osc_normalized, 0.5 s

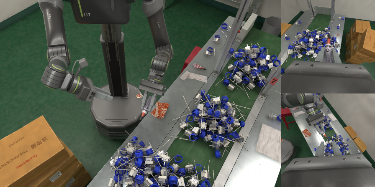R 627 88 476, -6 79 -60, 83 38 41, 25. L 577 239 322, 75 -27 -61, -39 -92 -8, 25. Camera 1117 220 1158, -60 -1 -80, -2 100 0

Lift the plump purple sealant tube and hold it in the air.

[0.001, 0.002, -0.001, 0.000, 0.000, 0.000, 0.54, 0.039, -0.144, 0.424, 0.035, -0.011, -0.570, 0.60]
